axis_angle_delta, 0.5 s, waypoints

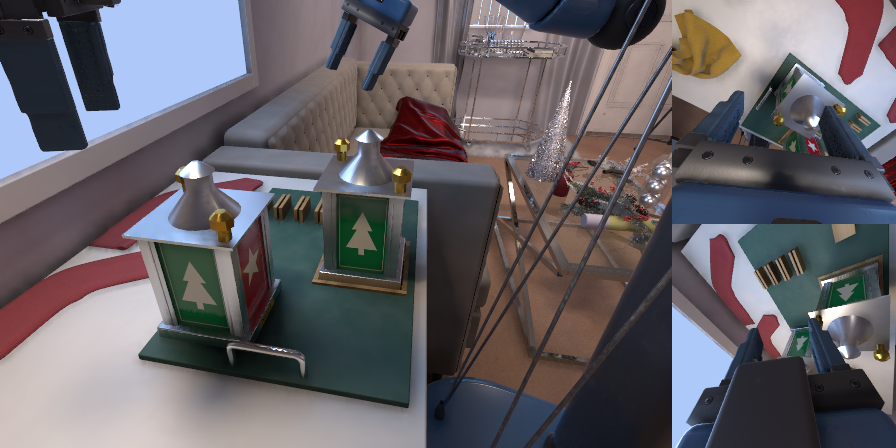R 378 -245 1074, 42 -4 -91, -77 51 -38, 60. L 630 73 1097, 3 -2 -100, 18 -98 3, 94. Base. Camera 439 402 1179, -5 -86 -51, -100 6 0

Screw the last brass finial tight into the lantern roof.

done
